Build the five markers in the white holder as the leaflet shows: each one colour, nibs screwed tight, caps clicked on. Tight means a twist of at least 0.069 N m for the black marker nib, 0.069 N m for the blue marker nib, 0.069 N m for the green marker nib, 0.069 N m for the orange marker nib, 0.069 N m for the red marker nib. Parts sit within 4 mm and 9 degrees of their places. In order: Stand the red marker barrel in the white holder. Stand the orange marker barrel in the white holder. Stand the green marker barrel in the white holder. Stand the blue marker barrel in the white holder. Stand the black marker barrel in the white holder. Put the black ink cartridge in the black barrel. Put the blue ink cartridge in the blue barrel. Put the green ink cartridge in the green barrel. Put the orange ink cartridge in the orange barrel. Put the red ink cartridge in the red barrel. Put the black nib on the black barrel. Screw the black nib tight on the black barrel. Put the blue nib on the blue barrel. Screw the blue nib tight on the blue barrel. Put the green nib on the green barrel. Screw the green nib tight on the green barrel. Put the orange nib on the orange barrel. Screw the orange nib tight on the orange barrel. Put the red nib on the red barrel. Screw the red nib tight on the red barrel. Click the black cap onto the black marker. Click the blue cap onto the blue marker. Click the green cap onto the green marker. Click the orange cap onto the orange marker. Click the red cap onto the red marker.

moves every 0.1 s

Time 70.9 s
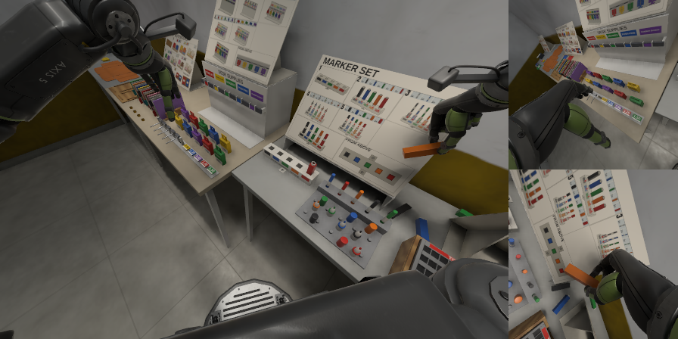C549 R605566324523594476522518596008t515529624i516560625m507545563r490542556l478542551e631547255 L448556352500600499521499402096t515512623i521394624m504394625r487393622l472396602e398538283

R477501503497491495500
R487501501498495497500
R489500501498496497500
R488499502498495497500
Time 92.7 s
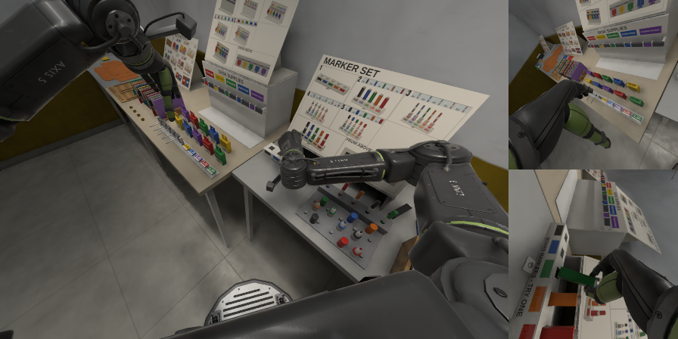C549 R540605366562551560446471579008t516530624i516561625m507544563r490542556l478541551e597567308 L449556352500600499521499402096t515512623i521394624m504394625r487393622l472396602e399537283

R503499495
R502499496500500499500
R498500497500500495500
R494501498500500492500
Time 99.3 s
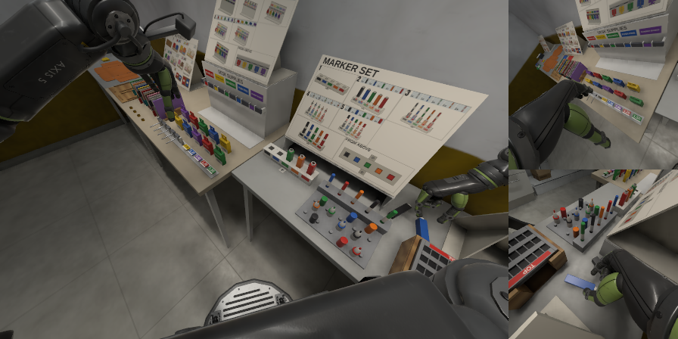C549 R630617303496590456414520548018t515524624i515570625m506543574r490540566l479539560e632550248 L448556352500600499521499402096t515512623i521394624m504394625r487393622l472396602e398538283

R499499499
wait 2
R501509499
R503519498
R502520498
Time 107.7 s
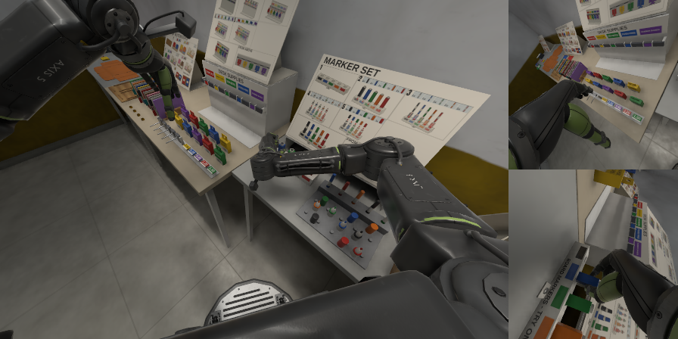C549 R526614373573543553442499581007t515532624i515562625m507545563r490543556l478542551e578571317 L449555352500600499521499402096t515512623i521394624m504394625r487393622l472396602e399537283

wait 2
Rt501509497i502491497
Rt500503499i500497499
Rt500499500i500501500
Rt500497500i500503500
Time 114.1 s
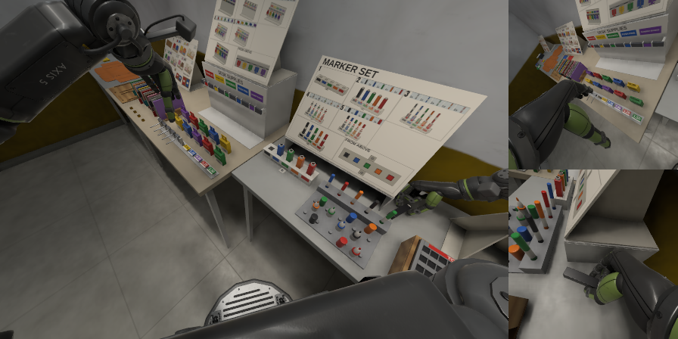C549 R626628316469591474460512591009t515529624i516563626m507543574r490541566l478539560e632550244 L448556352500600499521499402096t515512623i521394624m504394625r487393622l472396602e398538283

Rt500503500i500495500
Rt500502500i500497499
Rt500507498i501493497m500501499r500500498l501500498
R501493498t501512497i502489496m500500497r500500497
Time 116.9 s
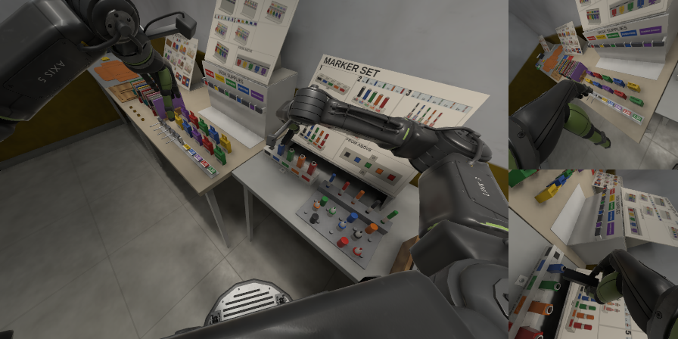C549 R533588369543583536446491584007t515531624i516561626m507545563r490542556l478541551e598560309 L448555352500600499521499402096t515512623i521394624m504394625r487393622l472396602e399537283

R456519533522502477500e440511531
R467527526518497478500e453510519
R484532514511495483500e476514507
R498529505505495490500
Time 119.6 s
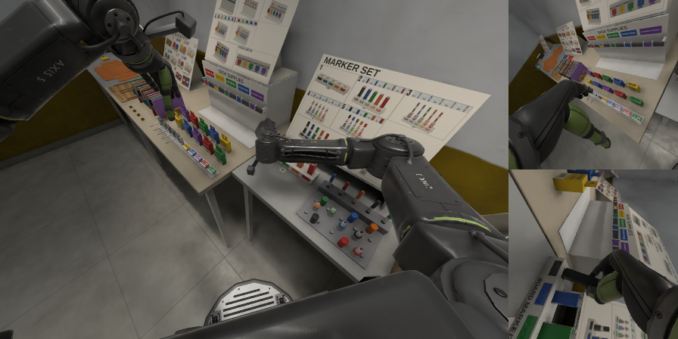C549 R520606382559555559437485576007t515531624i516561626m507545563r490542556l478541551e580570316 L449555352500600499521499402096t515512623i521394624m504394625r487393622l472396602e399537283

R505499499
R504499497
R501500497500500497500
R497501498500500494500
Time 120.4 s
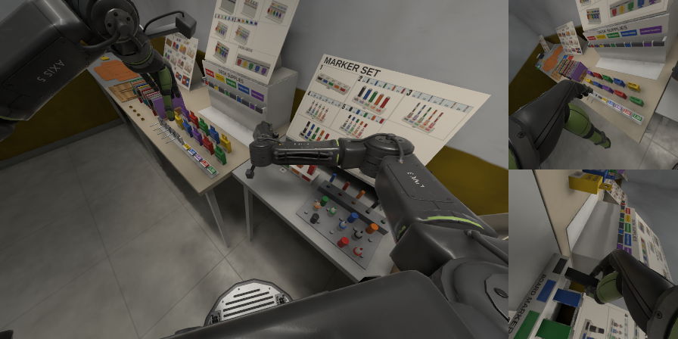C549 R519608382566546559436494576007t516531624i516561626m507545563r490542556l478541551e576570318 L449555352500600499521499402096t515512623i521394624m504394625r487393622l472396602e399537282

R495502499500500495500
R496503499500500496500
R497504499500500497500
R498505499e495500501
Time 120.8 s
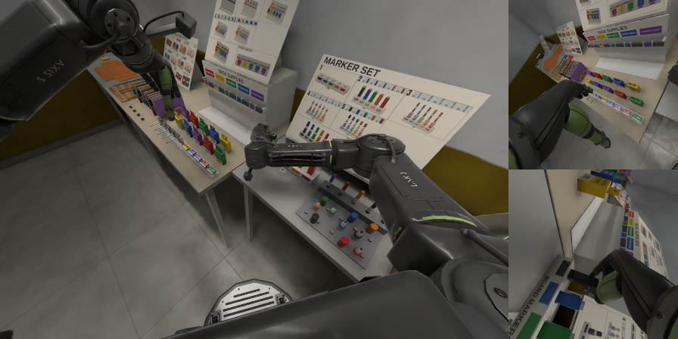C549 R517610382568543559435498576007t515531624i516561626m507545563r490542556l478541551e573571318 L449555352500600499521499402096t515512623i521394624m504394625r487393622l472396602e399537283

R500505499
R501504499
R500505498
R500504499
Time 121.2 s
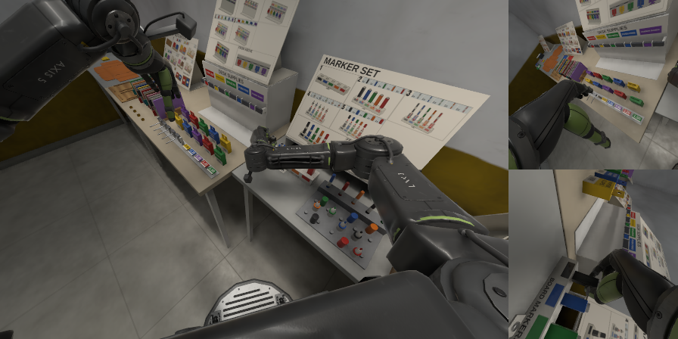C549 R517612382568543559435498576007t515531624i516561626m507545563r490542556l478541551e572572318 L449556352500600499521499402096t515512623i521394624m504394625r487393622l472396602e399537282

R500504499
R500504499
R500505499
hold
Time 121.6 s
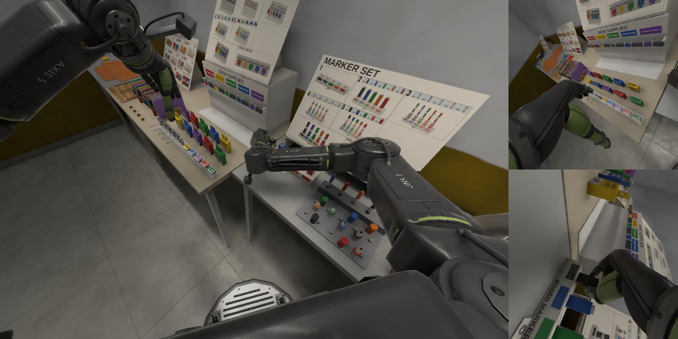C549 R517615382568543559435498576007t515531624i516561626m507545563r490542556l478541551e572573318 L449556352500600499521499402096t515512623i521394624m504394625r487393622l472396602e399537282

hold
Rt502509498i502489496r500501500
Rt501504499i501495498
Rt500499500i500501500r500499500
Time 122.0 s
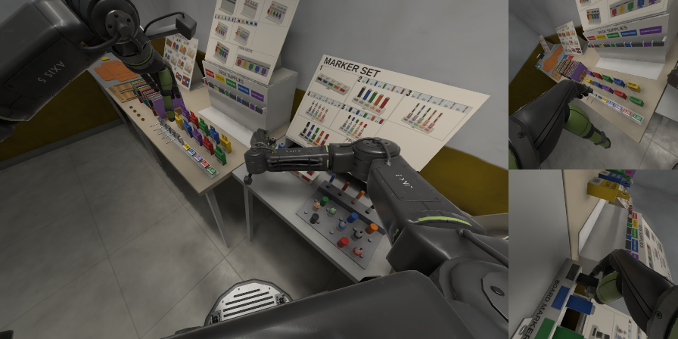C549 R517615382568543559435498576008t515530624i516561625m507545563r490543556l478541551e572573318 L449555352500600499521499402096t515512623i521394624m504394625r487393622l472396602e399537283

Rt500497500i500503500r500499500
Rt500496500i499505500
Rt500494500i499508500m500500503r500500503l500500502
Rt500497500i499506500m500500505r500499504l500499503
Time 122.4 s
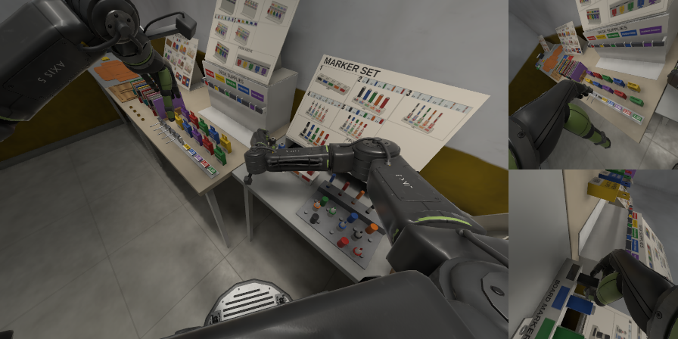C549 R517615382568543559435498576017t515525624i515568626m507545565r490542558l478541552e572573318 L449556352500600499521499402096t515512623i521394624m504394625r487393622l472396602e399537282

Ri500503500m499500506r500497504l501498506
R501498499m499500506r500499506
R501487498i500499500m500500503l500500503
R502473497m500500502l500500502
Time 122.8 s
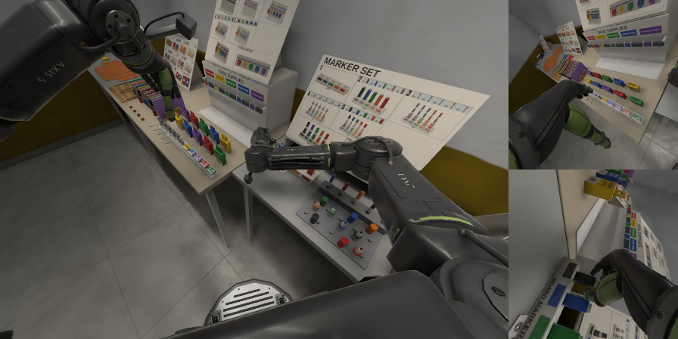C549 R517611381568543559435498576018t515524624i515569626m506544571r490540564l478540557e573572318 L449556352500600499521499402096t515512623i521394624m504394625r487393622l472396602e399537282

R512463488497500503500m500500502r500500502l500500502e520480499
R523458477493500508500t500502501i500497500m500499504e534475494
R533462467490500511500t500502500i500496499m500499503l501500501
R540472461488499513500i500498500m500500502
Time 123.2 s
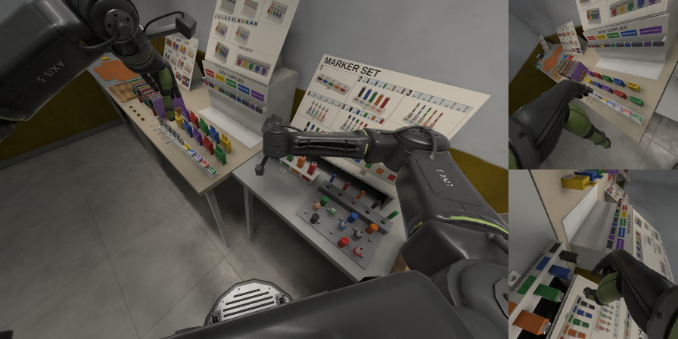C549 R526597373563554555435498576015t515526624i515567625m506543574r490540566l478539559e587563315 L449555352500600499521499402096t515512623i521394624m504394625r487393622l472396602e399537282

R543480459487499514500t500504499i500496499
R544484458487500514500t500501500i500500501
R544487457486500514500t500503500i500497500m500500499
R543488457486499514500t500499500i500501500m499500500
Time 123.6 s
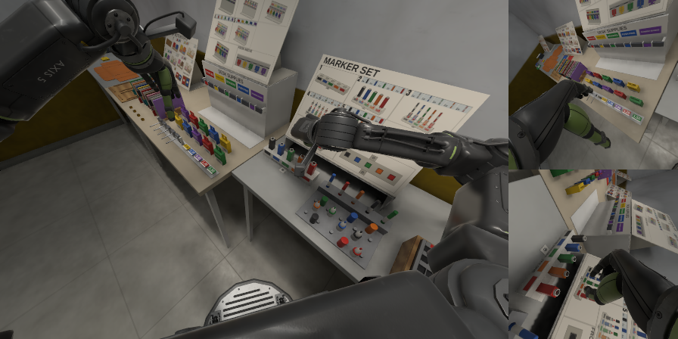C549 R547590352546578541434499575011t515529624i515565626m506544574r490540566l479539559e611558298 L449555352500600499521499402096t515512623i521394624m504394625r487393622l472396602e399537283

R543488457486499514500m499500500
R544488457486500515500m500500501
R544488458486500515500
R544488458486499515500
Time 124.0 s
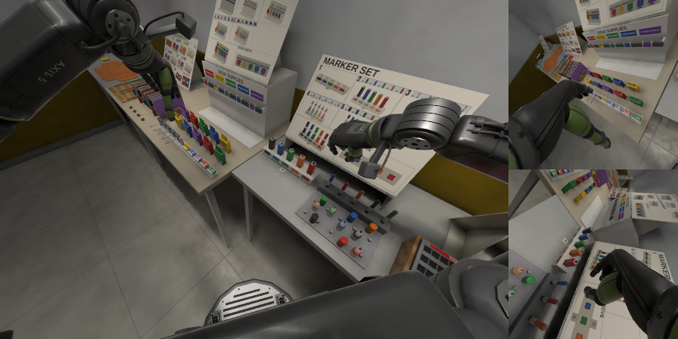C549 R565586333527593524434500575013t515527624i516566625m506544575r490540566l479539559e629551266 L448555352500600499521499402096t515512623i521394624m504394625r487393622l472396602e398537283

R544491458486499515500e513496419
R543495458487499515500
R541508461487499515500
R537522465488500513500
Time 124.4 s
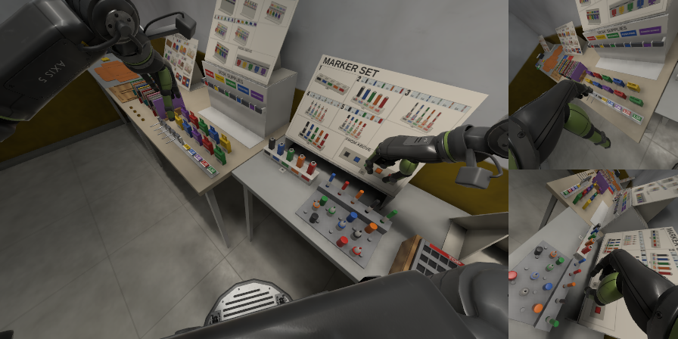C549 R583587316506600506433499574013t515527624i516566625m506544575r490540566l479539559e631550233 L448555352500600499521499402096t515512623i521394624m504394625r487393622l472396602e398537283

R526530475492500509500
R514532486496500505500
R505525494e498503494
R501515498499500500500
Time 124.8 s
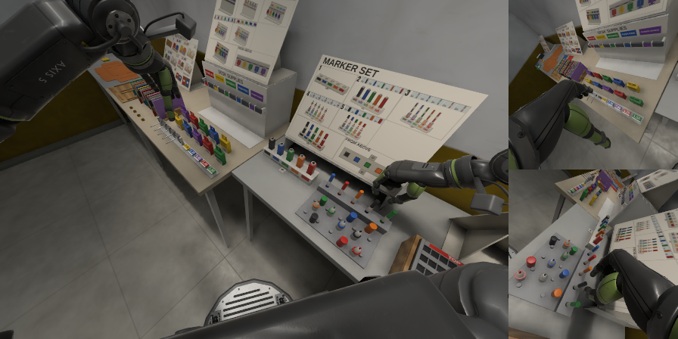C549 R589600310499600500433499574013t515527624i516566625m506544575r490540566l479539559e629551222 L448555352500600499521499402096t515512623i521394624m504394625r487393622l472396602e398538283

R499506500
R500502499
hold
hold
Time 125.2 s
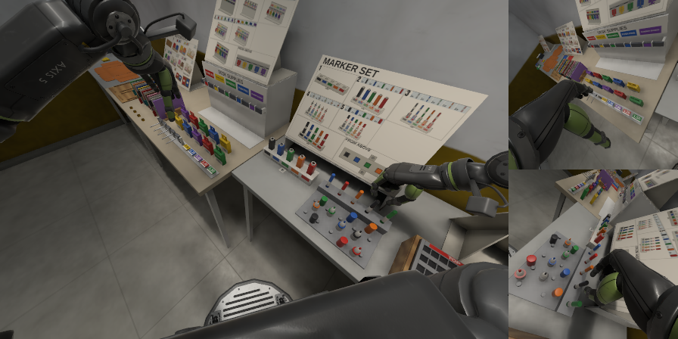C549 R589601310499600500433499574013t515527624i516566625m506544575r490540566l479539559e629551222 L448556352500600499521499402096t515512623i521394624m504394625r487393622l472396602e398538283

hold
hold
hold
R498499500
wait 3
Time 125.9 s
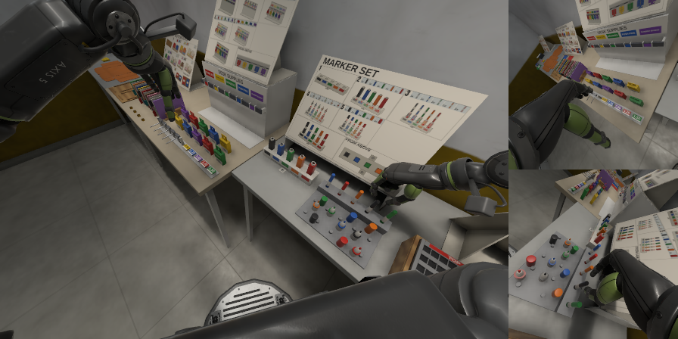C549 R589601310499600500433499574013t515527624i516566625m506544575r490540566l479539559e629551222 L448556352500600499521499402096t515512623i521394624m504394625r487393622l472396602e398538283

R499505499
R499511500
R499511500
R499509499t500504500i500496500
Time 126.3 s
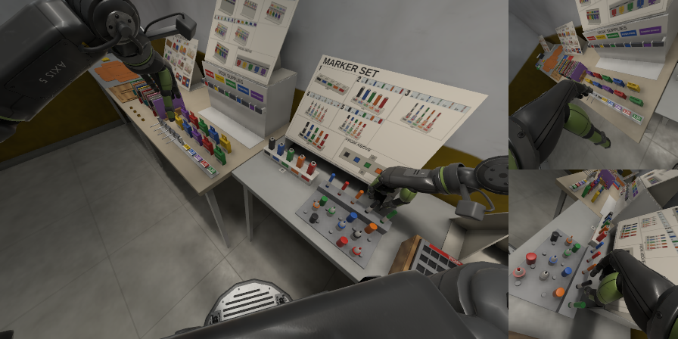C549 R589606310499600500433499574013t515527624i516566625m506544575r490540566l479539559e629551223 L448556352500600499521499402096t515512623i521394624m504394625r487393622l472396602e398538283

R499505499
R499502499i500496500
Rt500503500i500496500
Ri500496500
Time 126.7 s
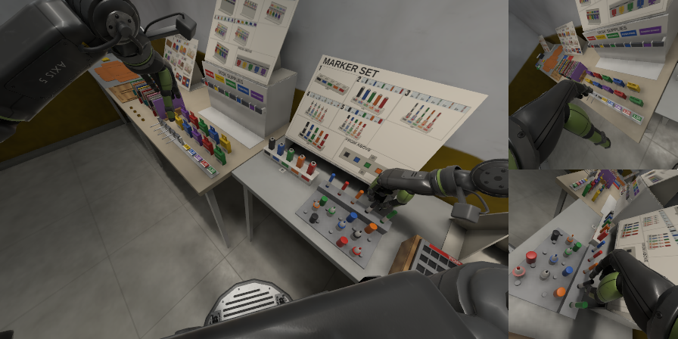C549 R589607310499600500433500574005t515532624i516560625m506544575r490540566l479539559e629550223 L448556352500600499521499402096t515512623i521394624m504394625r487393622l472396602e398538283

Rt500503500i500496500
Ri500496500
Rt500503500i500496500
Ri501495500
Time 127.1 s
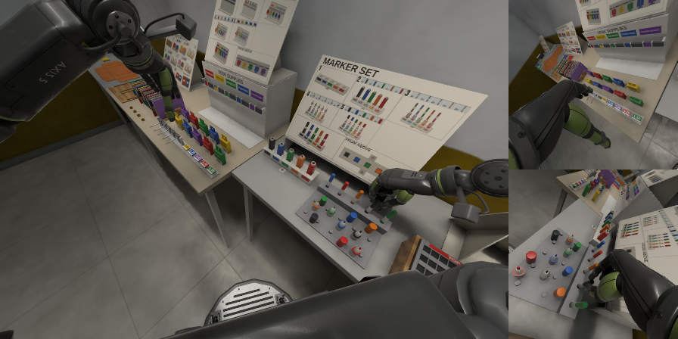C549 R589607310499600500433499574002t515534624i516557626m506544575r490540566l479539559e629550223 L448556352500600499521499402096t515512623i521394624m504394625r487393622l472396602e398538283

R500497499i500497499m500500499
R500485499t501505498i501494497m500500497r500500497l500500498
R499469500t501506498
R496453502t501509498i501493498m500500497r500500497l501500497e502502505 Le500501500
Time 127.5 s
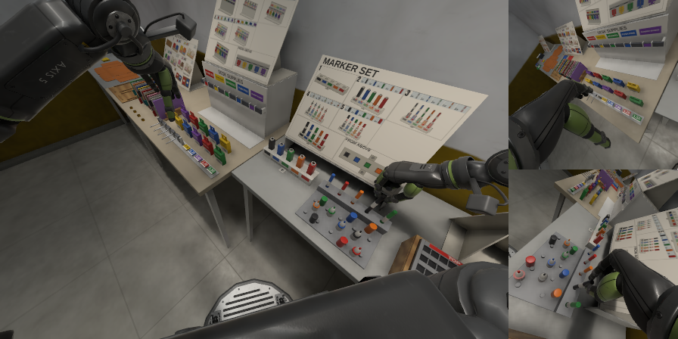C549 R589601310499600500433499574001t515534624i516556625m506544572r490540564l479539558e629550222 L448556352500600499521499402096t515512623i521394624m504394625r487393622l472396602e398538283

R492443506500501500500i501492498m500500497r500500497e504503515 Le500502500
R485444514499503500500t501510498i502491498m500500497l501501498e507500530
R477451523499505500500t501510497i502489496m500500497r500500497l500500498
R467466533500507499500t501512496i502488495m500500497l500500498
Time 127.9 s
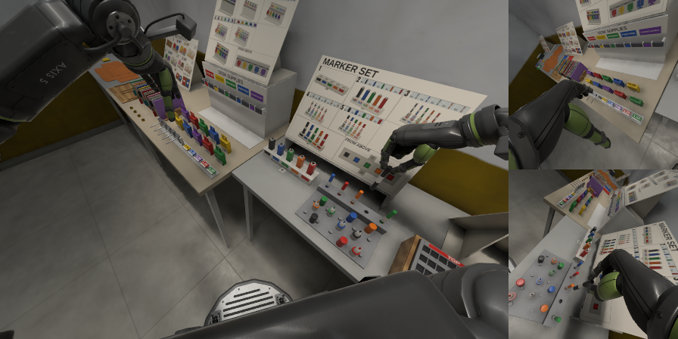C549 R581576319499600500437500578000t515535624i517555626m506544568r490540560l479540555e631550235 L448556352500600499521499402096t515512623i521394624m504394625r487393622l472396602e398538283

R460480540500508499500i502487495m500500497r500501497l500500498
R457493543500509500500i502488496m500500497l500501498
R457502544500509500500m500500497r500501498l500501498
R456506543501509500500
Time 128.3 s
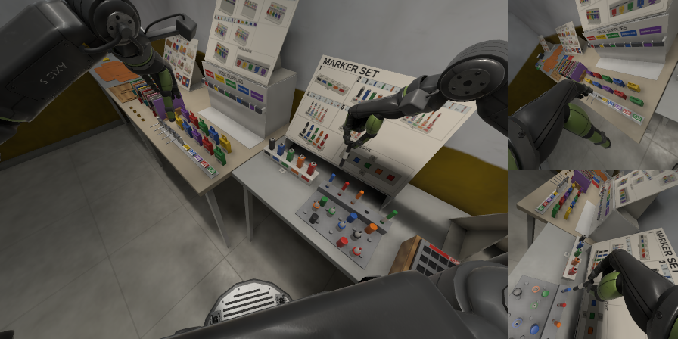C549 R562574338500600499448501585000t515535624i517556626m506544565r490541558l478541552e629550266 L448556352500600499521499402096t515512623i521394624m504394625r487393622l472396602e398538283

R456506543501510500500m500501498r500501498l500501499
R457506543501510500500
R457507543501509500500e465504554 Le500501500
R457507543501509499500t502512496m500500499r499502499l500501499e461502550
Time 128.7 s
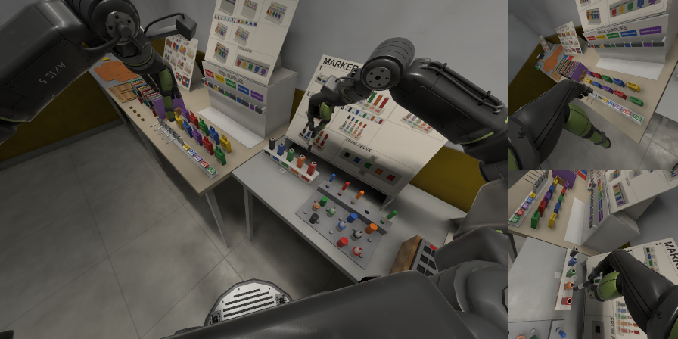C549 R545577355499600499459501591000t515535624i517556626m506545563r490542556l478541552e616553293 L448556352500600499521499402096t515512623i521394624m504394625r487393622l472396602e398538283

R457506543502509499500e458501545
R457508543501509500500
R459509542501509500500
R466509536502508499500
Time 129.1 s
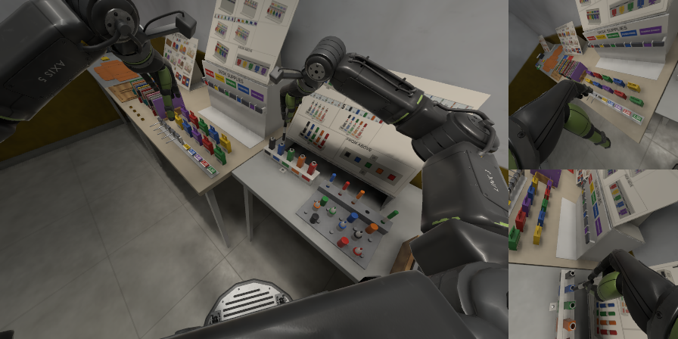C549 R525581376500600499473501596000t515536624i517556626m506545563r490543555l478542551e596553311 L449555352500600499521499402096t515512623i521394624m504394625r487393622l472396602e399537283

R474508527502506499500
R484507517501504500500
R493507508
R499504502
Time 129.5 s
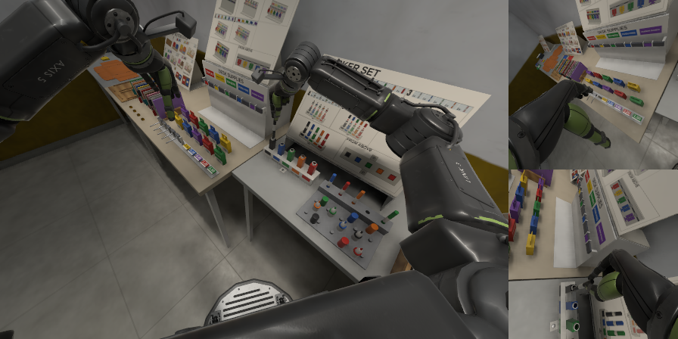C549 R518584383500600499478501598000t515536624i517556626m506545563r490543555l478542551e586554316 L449555352500600499521499402096t515512623i521394624m504394625r487393622l472396602e399537283

R500500500
hold
R500499499t503511496
hold
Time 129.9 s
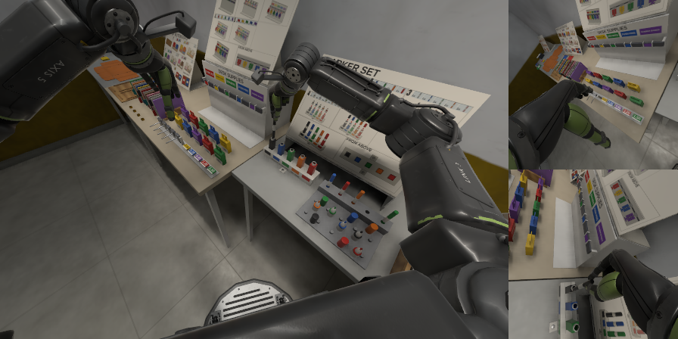C549 R518584383500600500478500597000t515535624i517556626m506545563r490543555l478542551e585554316 L449555352500600499521499402096t515512623i521394624m504394625r487393622l472396602e399537283

hold
hold
hold
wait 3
R500499498503500500500
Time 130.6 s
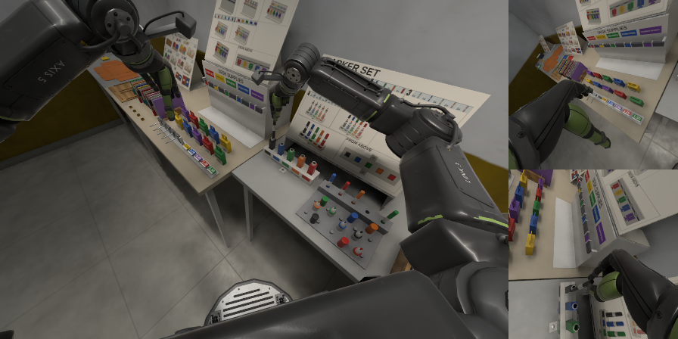C549 R518584383500600500478500597000t516535624i517556626m506545563r490543555l478542551e585554316 L449555352500600499521499402096t515512623i521394624m504394625r487393622l472396602e399537283

R500501497507500501500
R500503497506500501500
R500502499
R500502500501500500500
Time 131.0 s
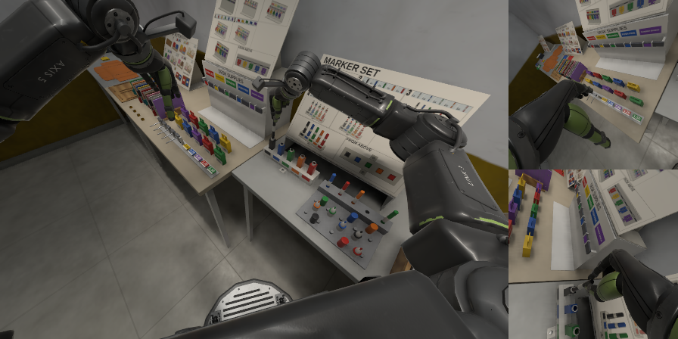C549 R518585383499600507478493597000t516535624i517556626m506545563r490543555l478542551e588556315 L449555352500600499521499402096t515512623i521394624m504394625r487393622l472396602e399537283

R500504499
R500505498
R500504499
R500504499
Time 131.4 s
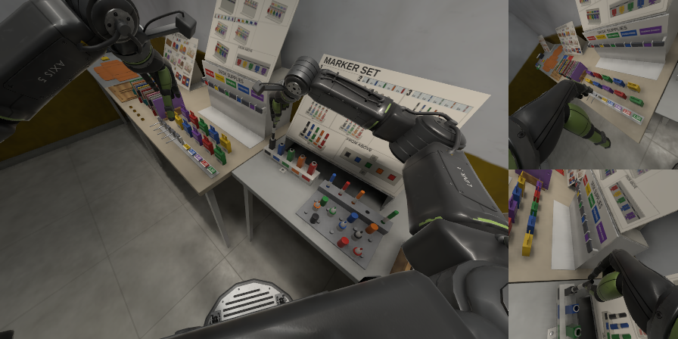C549 R518588383499600507478493597000t516535624i517556626m506545563r490543555l478542551e588557315 L449555352500600499521499402096t515512623i521394624m504394625r487393622l472396602e399537283

R500503499
R500501499
hold
hold
